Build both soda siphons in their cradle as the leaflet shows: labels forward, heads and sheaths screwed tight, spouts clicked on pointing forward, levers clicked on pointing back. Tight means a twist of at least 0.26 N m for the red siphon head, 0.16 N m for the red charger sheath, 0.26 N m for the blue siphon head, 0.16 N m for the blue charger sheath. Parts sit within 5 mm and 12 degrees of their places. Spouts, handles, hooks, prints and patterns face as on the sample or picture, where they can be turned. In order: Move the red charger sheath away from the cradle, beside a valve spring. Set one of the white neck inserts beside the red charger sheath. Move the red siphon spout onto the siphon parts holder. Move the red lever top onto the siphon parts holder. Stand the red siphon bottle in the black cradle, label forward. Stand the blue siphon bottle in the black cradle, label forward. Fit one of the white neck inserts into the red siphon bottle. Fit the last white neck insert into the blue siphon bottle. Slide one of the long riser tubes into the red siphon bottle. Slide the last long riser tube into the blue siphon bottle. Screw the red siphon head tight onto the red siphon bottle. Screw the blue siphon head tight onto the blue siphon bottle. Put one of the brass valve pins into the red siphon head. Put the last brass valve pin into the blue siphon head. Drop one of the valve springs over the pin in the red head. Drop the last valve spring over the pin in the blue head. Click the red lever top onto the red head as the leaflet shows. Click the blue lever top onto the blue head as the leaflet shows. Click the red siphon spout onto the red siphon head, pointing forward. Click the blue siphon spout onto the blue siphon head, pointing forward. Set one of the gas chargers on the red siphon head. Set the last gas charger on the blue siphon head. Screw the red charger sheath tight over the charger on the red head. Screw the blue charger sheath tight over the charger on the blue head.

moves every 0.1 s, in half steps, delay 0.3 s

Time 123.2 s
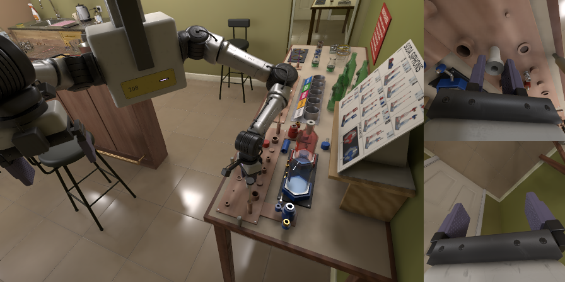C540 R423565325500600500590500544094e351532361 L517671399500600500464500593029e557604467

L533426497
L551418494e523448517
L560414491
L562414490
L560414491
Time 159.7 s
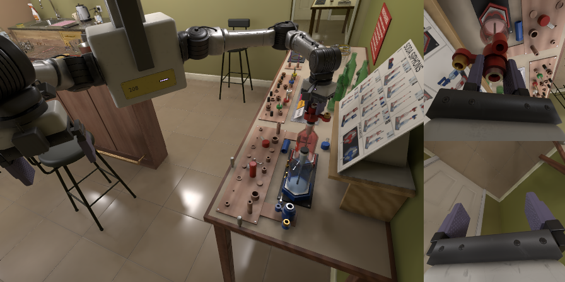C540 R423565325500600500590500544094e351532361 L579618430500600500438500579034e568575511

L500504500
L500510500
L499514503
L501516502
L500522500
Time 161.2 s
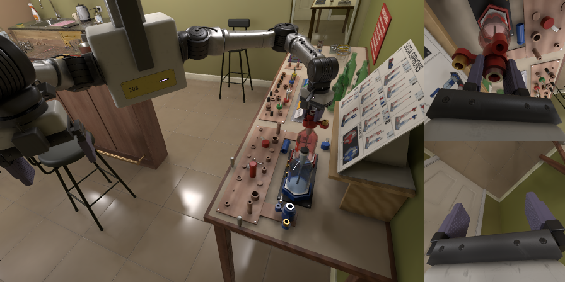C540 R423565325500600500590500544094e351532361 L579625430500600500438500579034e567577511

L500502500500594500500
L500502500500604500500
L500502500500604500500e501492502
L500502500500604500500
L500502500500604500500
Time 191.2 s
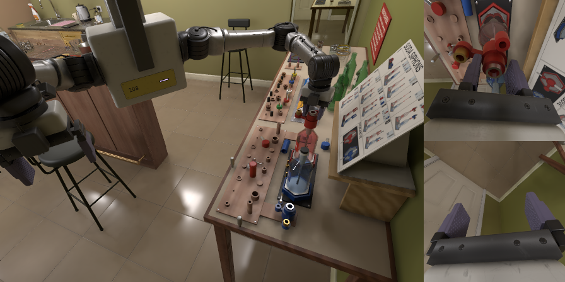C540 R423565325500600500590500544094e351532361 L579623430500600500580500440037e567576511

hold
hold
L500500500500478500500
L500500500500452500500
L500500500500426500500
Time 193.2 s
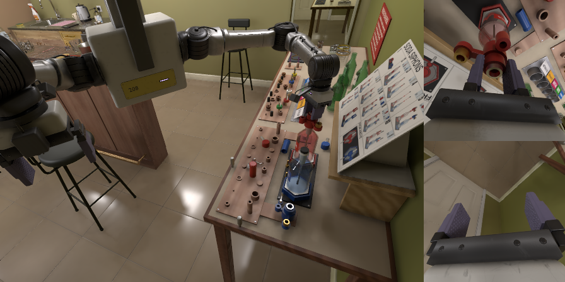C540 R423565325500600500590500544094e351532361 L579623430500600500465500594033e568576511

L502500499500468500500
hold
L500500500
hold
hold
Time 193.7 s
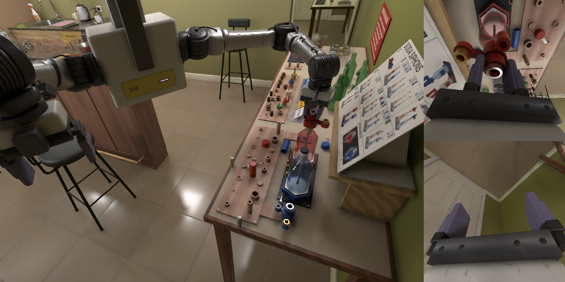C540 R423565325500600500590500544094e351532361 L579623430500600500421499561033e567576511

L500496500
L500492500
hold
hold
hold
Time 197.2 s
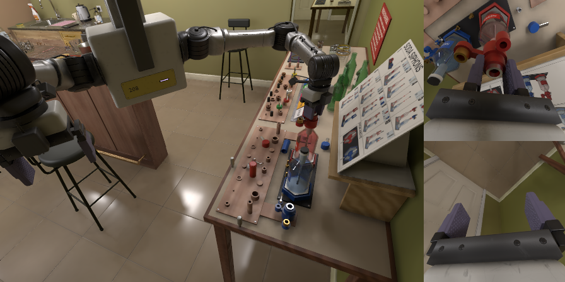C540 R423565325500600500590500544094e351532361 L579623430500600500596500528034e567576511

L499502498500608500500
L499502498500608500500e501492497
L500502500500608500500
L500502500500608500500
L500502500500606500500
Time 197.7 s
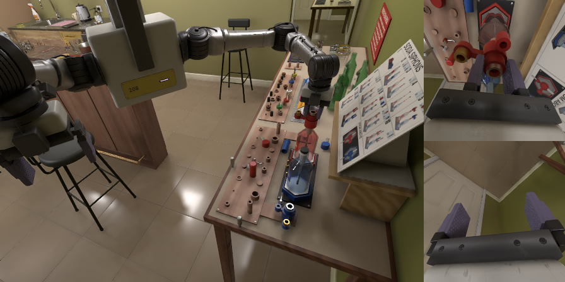C540 R423565325500600500590500544094e351532361 L579623430500600500575500433034e567576511

L499502498500606500500
L499502498500608500500
L500502500500608500500
L500502500500608500500
L500502500500608500500
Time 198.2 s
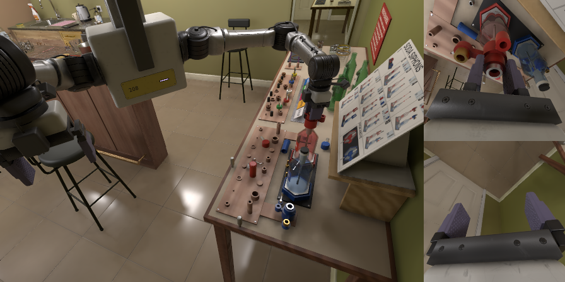C540 R423565325500600500590500544094e351532361 L579623430500600500493500400034e567576511

L500502500500604500500
L500502500500584500500
L500502500500562500510
L500502500500532500500e501492497
L500500500500510500500
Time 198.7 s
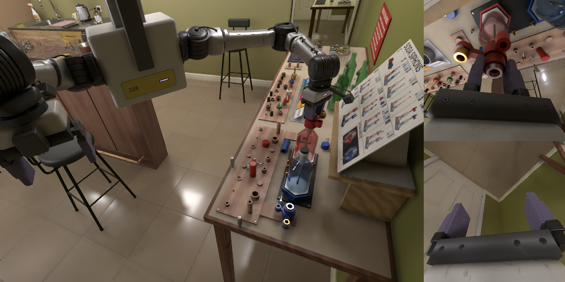C540 R423565325500600500590500544094e351532361 L579624430500600500413500451034e567576511

hold
L500500500500496500500
L500500500500476500500
L500498500500452500500
L500498500500424500500
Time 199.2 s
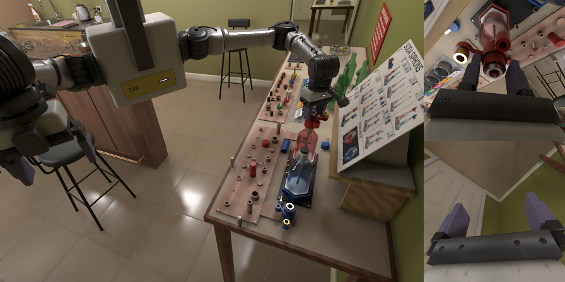C540 R423565325500600500590500544094e351532361 L579624430500600500405500469044e568575511

L500500500500402500500
L500500500500394500500
L500500500500392500500
L500500500500392500500
L500500500500390500500
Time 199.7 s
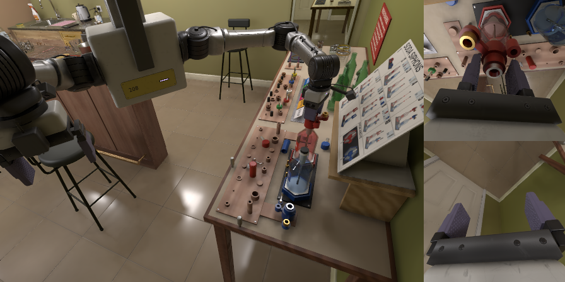C540 R423565325500600500590500544094e351532361 L579623430500600500442500419044e568576511

L500500500502390499500
L500500500502392499500e501494497
L499500498500392500500
L500500500500390500500
L500500500500390500500
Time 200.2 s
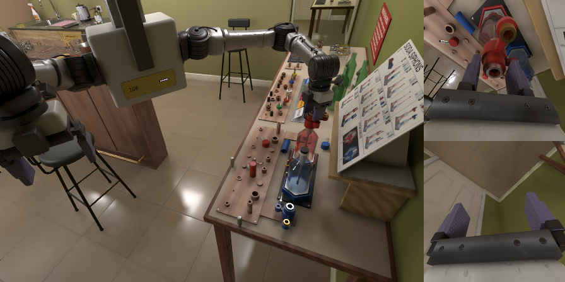C540 R423565325500600500590500544094e351532361 L579624430500600500540500408044e567577511

L500500500500392500500
L500500500500392500500
L500500500500392500500
L500500500500392500500
L500500500500390500500e500498500
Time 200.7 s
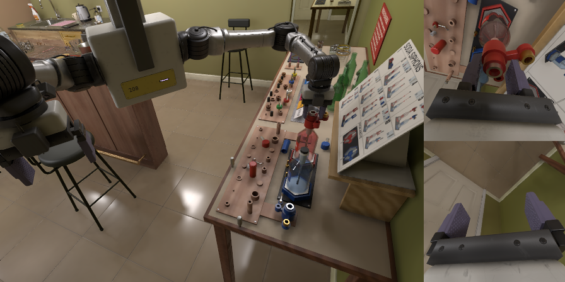C540 R423565325500600500590500544094e351532361 L579623430500600500599500486044e567576511

L500500500500390500500
L500500500500392500500
L500500500500392500500
L500500500500392500500
L500500500500390500500e501494502
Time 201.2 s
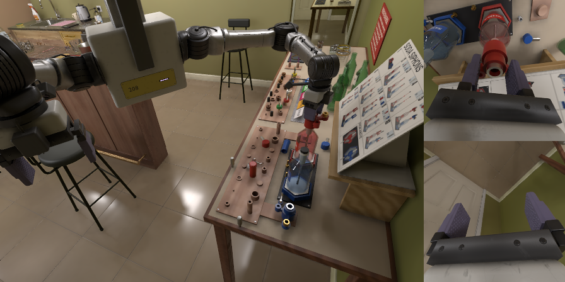C540 R423565325500600500590500544094e351532361 L579624430500600500554500584044e567577511

L500500500500390500500
L500498500500392500500
L500500500500392500500
L500500500500390500500
L500502500500394500500
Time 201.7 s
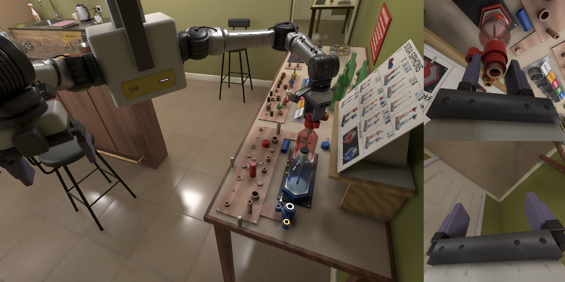C540 R423565325500600500590500544094e351532361 L579623430500600500456500590044e567576511

L500500500500414500500
L500500500500438500500
L500500500500466500500
hold
hold
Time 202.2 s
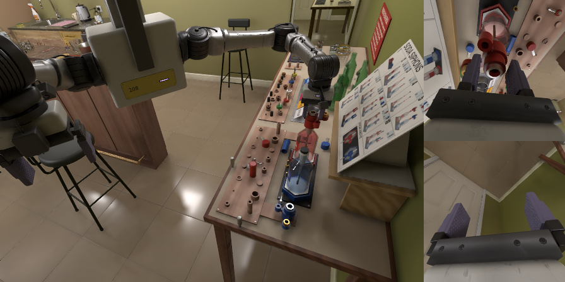C540 R423565325500600500590500544094e351532361 L579623430500600500405500531044e567577511

L500500500500500500486
hold
hold
hold
hold
hold
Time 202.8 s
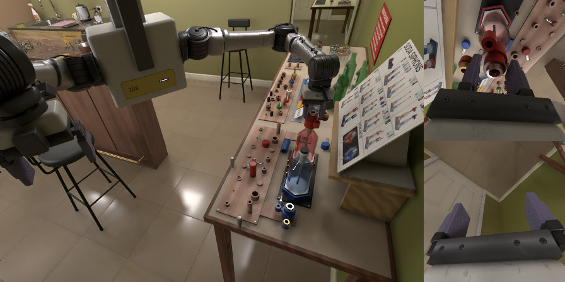C540 R423565325500600500590500544094e351532361 L579623430500600500402500521039e567577511

hold
L500500500500500500496
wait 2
L500500500500524500500
L500500500500550500500
L500500500500576500500e501492502
L500500500500598500500
L502500499500608500500
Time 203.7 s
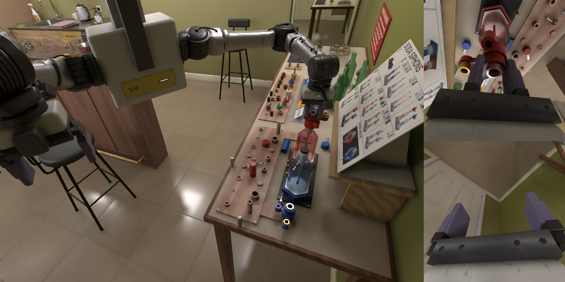C540 R423565325500600500590500544094e351532361 L579623430500600500406500533033e567577511

L502500499500608500500
L500500500500608500500
L500500500500608500500
L500500500500608500500
L502500499500610500500
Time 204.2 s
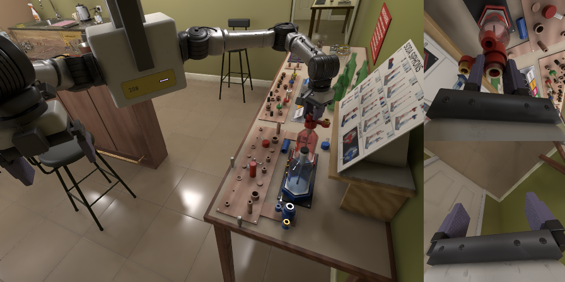C540 R423565325500600500590500544094e351532361 L579624430500600500461500592033e567576511

L502500499500610500500
L500502500500608500500e501492502
L500502500500608500500
L500502500500610500500
L499502498500608500500
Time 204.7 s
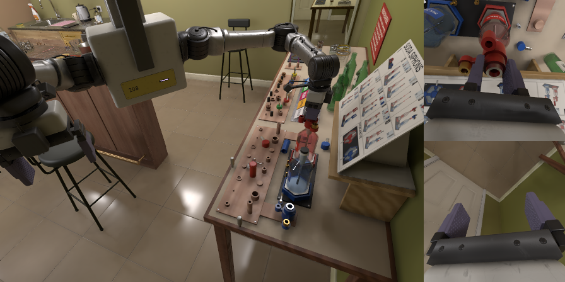C540 R423565325500600500590500544094e351532361 L579624430500600500567500574033e567576511

L499502498500608500500
L500502500500610500500
L500502500500610500500
L500502500500608500500
L499502498500608500500
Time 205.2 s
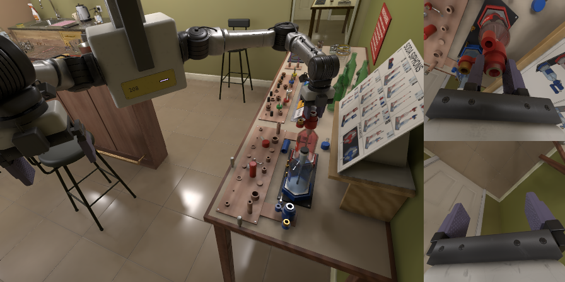C540 R423565325500600500590500544094e351532361 L579624430500600500598500481033e567576511

L499502498500610500500e501492502
L500502500500610500500
L500502500500608500500
L500502500500608500500
L500502500500610500500
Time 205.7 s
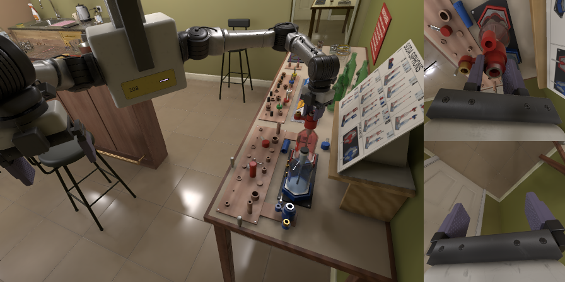C540 R423565325500600500590500544094e351532361 L579624430500600500534500406033e568576511

L500502500500610500500
L500502500500608500500
L500502500500604500500
L500502500500586500500
L500502500500562500510
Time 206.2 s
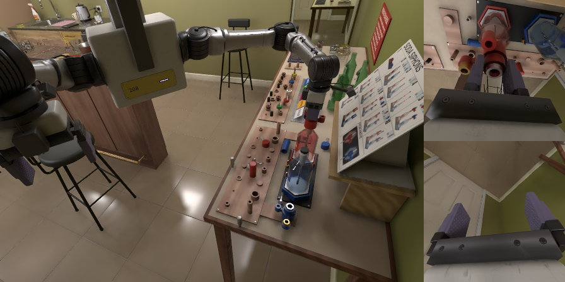C540 R423565325500600500590500544094e351532361 L579624430500600500437500422033e567576511

L500502500500534500500
hold
hold
hold
L500498500
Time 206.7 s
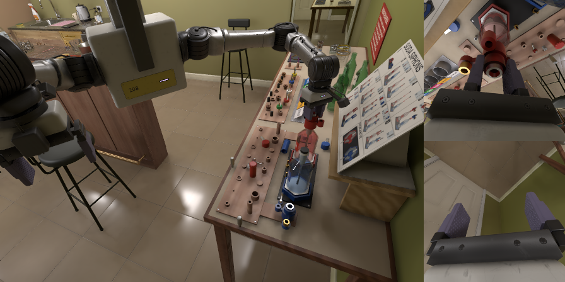C540 R423565325500600500590500544094e351532361 L579624430500600500405500470033e567576511

L500498500500496500500
L500498500500478500500
L500500500500454500500e501490502
L500500500500426500500
L500498500500404500500
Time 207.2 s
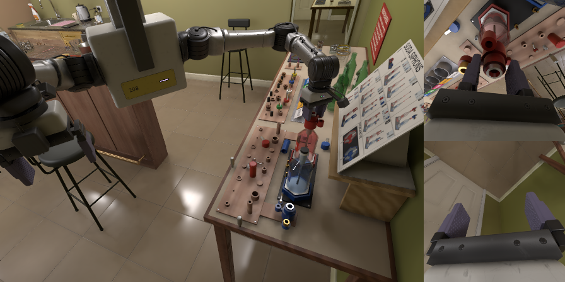C540 R423565325500600500590500544094e351532361 L579624430500600500406500467043e567577511

L500500500500394500500
L500500500500392500500
L500500500500392500500
L500500500500392500500
L500502500500392500500
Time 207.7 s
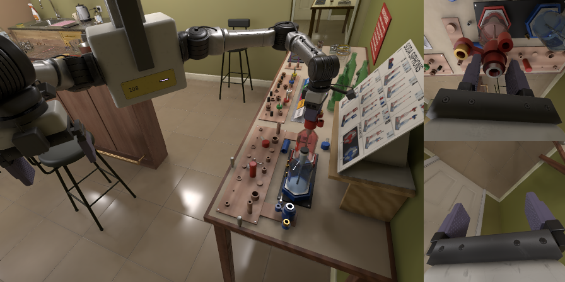C540 R423565325500600500590500544094e351532361 L579624430500600500449500414043e568576511

L500500500500392500500
L500500500500392500500
L500500500500392500500
L500500500500392500500e501492502
L500500500500392500500
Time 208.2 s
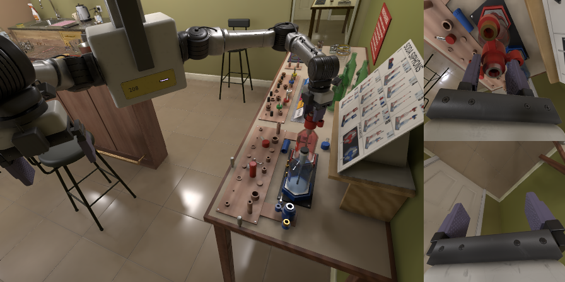C540 R423565325500600500590500544094e351532361 L579624430500600500547500411043e567576511

L500500500500394500500
L500500500501398502500
L500500500501414502500
L500500500500438500500
L500500500500466500500
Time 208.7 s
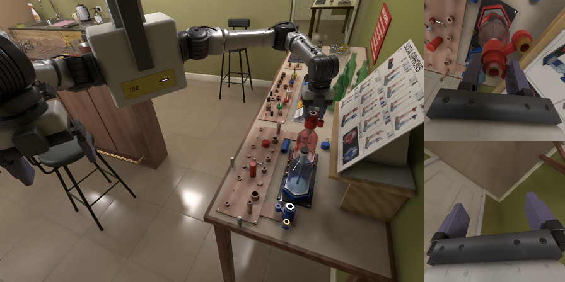C540 R423565325500600500590500544094e351532361 L579624430500600500600500493043e567576511

hold
hold
L500500500500502500486
hold
hold
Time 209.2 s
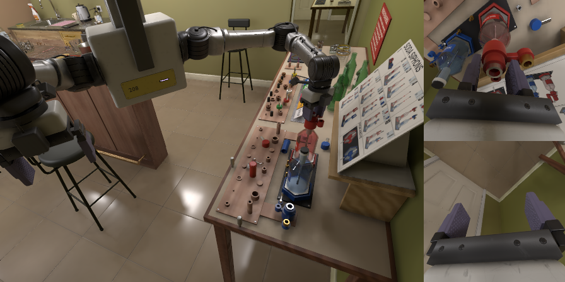C540 R423565325500600500590500544094e351532361 L579624430500600500591500540043e567576511

hold
hold
hold
hold
hold
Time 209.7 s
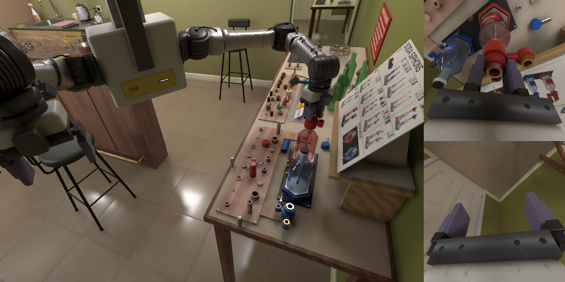C540 R423565325500600500590500544094e351532361 L579624430500600500592500540033e567576511

L500500500500522500500
L500500500500548500500
L500500500500574500500
L500500500500594500500
L500500500500604500500
L500500500500606500500
L500500500500606500500e501492502
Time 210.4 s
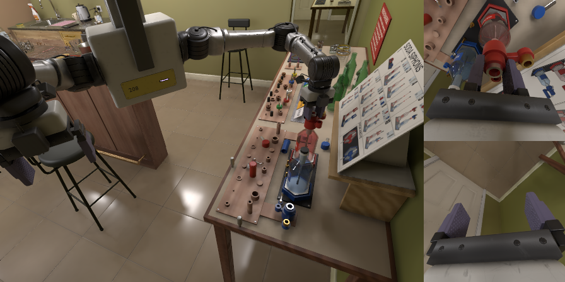C540 R423565325500600500590500544094e351532361 L579624430500600500600500508033e567577511

L500500500500606500500
L500500500500606500500
L500500500500608500500
L502500499498606501500
L502500499498606501500
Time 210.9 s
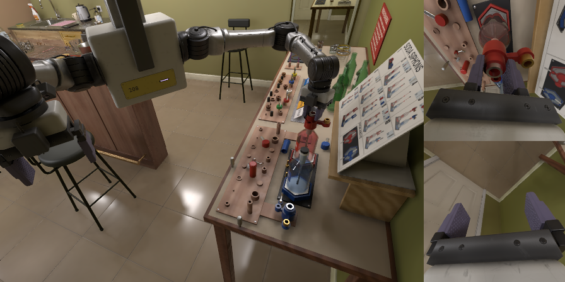C540 R423565325500600500590500544094e351532361 L579624430500600500553500415033e568576511

L500500500500606500500
L500502500500602500500
L500502500498584501500
L500502500500560500500
L500502500500534500500
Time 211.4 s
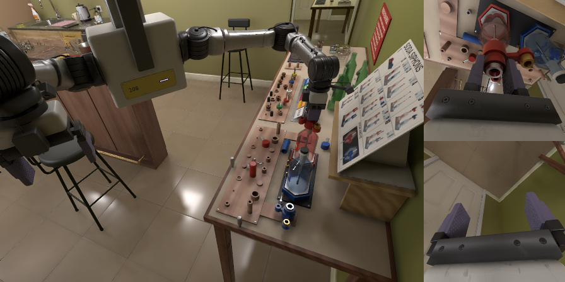C540 R423565325500600500590500544094e351532361 L579624430500600500457500410033e567577511

hold
L500500500500508500500
hold
L500500500500508500514
hold
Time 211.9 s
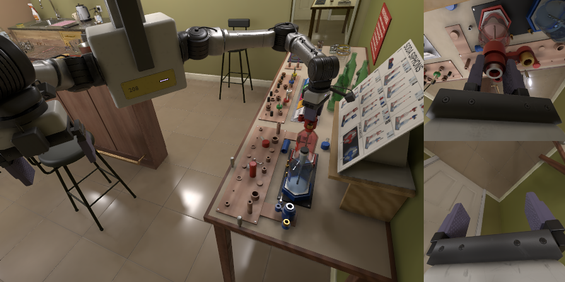C540 R423565325500600500590500544094e351532361 L579624430500600500429500430033e567577511

L500500500500506500500
hold
hold
hold
hold
hold
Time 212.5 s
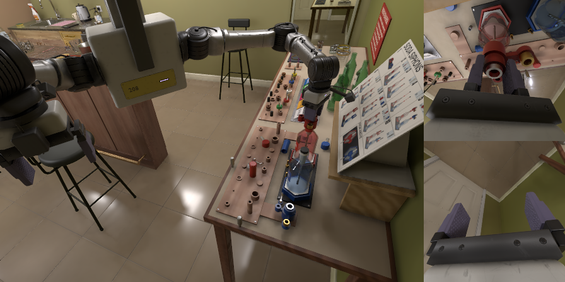C540 R423565325500600500590500544094e351532361 L579624430500600500428500431033e567577511

hold
L501490502
L500476500500500500514
L498460494500496500500e502482495
L493452486500490500500e503486484
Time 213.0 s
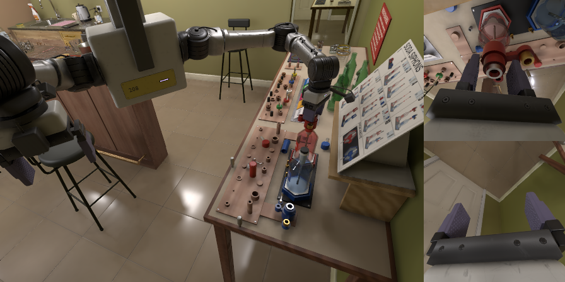C540 R423565325500600500590500544094e351532361 L579624430500600500426500432047e567577511

L484462468500474500500e504494471
L475482449500460500500e505506449
L465494428500446500500e505510430
L459500415500434500500
L456500408500428500500
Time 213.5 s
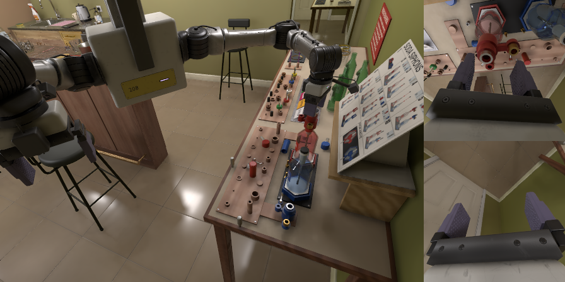C540 R423565325500600500590500544094e351532361 L576615425500600500437500423061e568574508

L456500408500426500500
L456500408500426500500
L456502408500426500500
L458512413500426500500
L461524421500424500500
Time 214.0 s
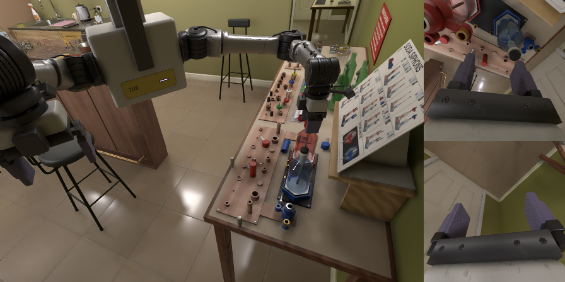C540 R423565325500600500590500544094e351532361 L564614399500600500502500400061e567578480

L465544432500424500500e475518437
L471560443499426498500
L479576452499426498500
L481588458500426500500
L480594463498426501500
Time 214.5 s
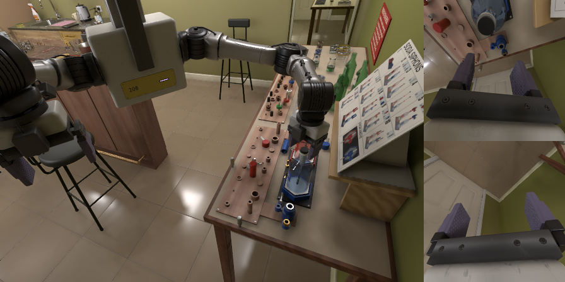C540 R423565325500600500590500544094e351532361 L554623379500600501566500425061e560583460

L481594464497426499500
L484590468499432498500
L487584471500438500500e467536467
L490574478500454500500
L493564486500470500500
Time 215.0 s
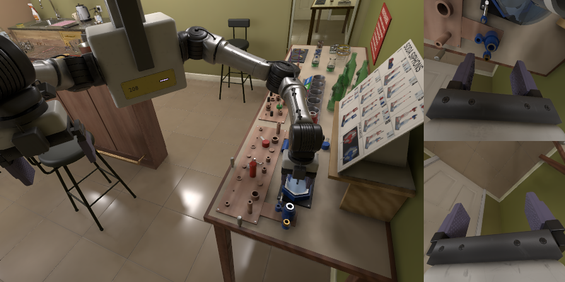C540 R423565325500600500590500544094e351532361 L549648368500600500599500484061e551596450

L495548493500484500500
L499530498
L502512499
hold
L500500500
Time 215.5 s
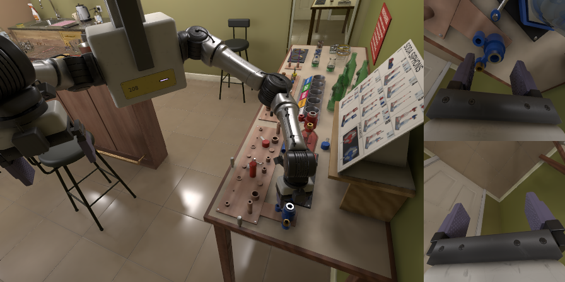C540 R423565325500600500590500544094e351532361 L547663365500600501599500511061e546602445

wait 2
L500506500
L499516498497500499500
L499524498
L500528500
L500524500
L500518500
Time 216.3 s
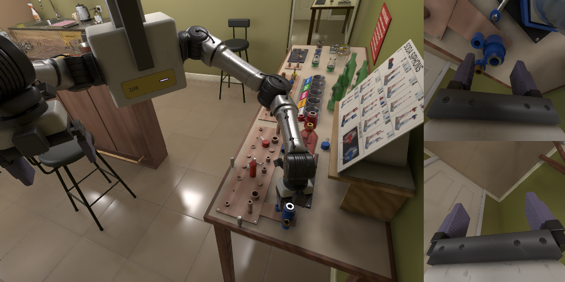C540 R423565325500600500590500544094e351532361 L547666365500600500599500510061e545604445

L500510500
hold
hold
L500500500500500500469
hold
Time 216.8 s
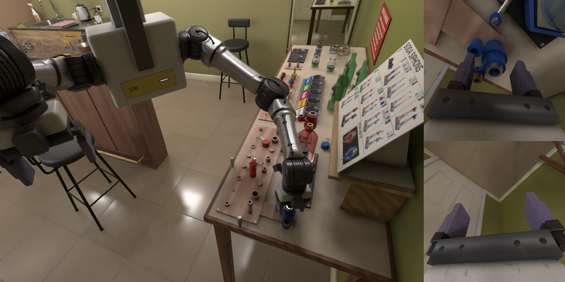C540 R423565325500600500590500544094e351532361 L547671365500600499599500510061e543606444

hold
hold
hold
hold
hold
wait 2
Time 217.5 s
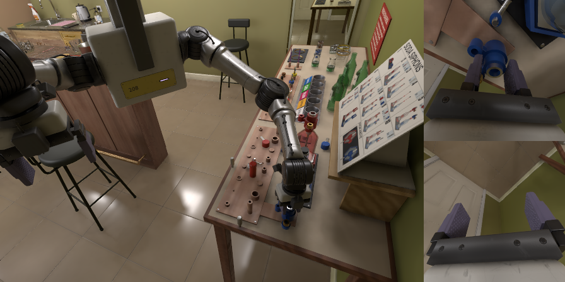C540 R423565325500600500590500544094e351532361 L547671365500600499599500510034e543606444

hold
L500490500
L500478500
L500460500
L500446500501498502500
L504434505501494502500
L508424510500488500500e528464518
L509416518500480500500e531460521
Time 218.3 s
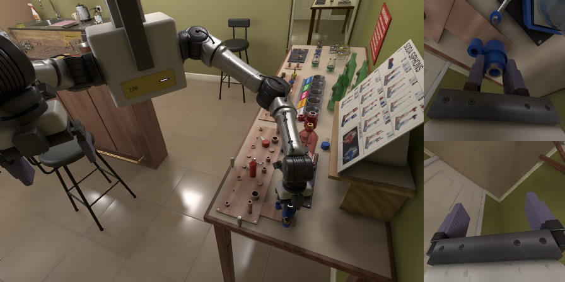C540 R423565325500600500590500544094e351532361 L547667365500600499599500510033e545605445

L513410523500474500500e532458524
L514406527500470500500
L515402529501466502500
L517400530501466502500
L518404532502466499500
